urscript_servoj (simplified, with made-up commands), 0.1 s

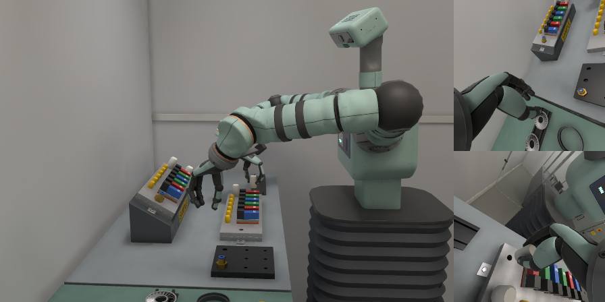R joints 68 63 -73 103 153 -110 -76, 354 -218 87, 0 0 -100, -95 31 0, 19, tips 13 23 104, 18 54 105, 3 55 105. L joints 91 105 -94 108 128 -48 -5, 452 398 218, 0 0 -100, -86 51 0, 25, tips 13 -21 105, 18 -58 105, 3 -58 105. Torso joints 311. Base. Camera 344 1320 549, 7 -97 -22, -100 -7 0
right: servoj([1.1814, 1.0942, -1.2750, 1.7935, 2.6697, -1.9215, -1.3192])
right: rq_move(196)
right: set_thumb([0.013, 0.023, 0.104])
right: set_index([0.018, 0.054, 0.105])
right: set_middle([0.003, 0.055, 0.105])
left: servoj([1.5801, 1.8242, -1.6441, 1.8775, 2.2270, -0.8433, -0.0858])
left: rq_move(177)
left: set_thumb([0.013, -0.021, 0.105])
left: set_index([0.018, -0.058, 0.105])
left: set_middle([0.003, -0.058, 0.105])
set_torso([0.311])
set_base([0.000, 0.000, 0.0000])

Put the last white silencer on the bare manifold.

right: servoj([1.2054, 1.0469, -1.3062, 1.7785, 2.6836, -2.0407, -1.3932])
right: rq_move(242)
right: set_thumb([0.014, 0.034, 0.101])
right: set_index([0.017, 0.047, 0.103])
right: set_middle([0.004, 0.050, 0.103])
left: servoj([1.5795, 1.8239, -1.6444, 1.8760, 2.2285, -0.8431, -0.0881])
left: rq_move(176)
left: set_thumb([0.013, -0.021, 0.104])
left: set_middle([0.003, -0.059, 0.105])
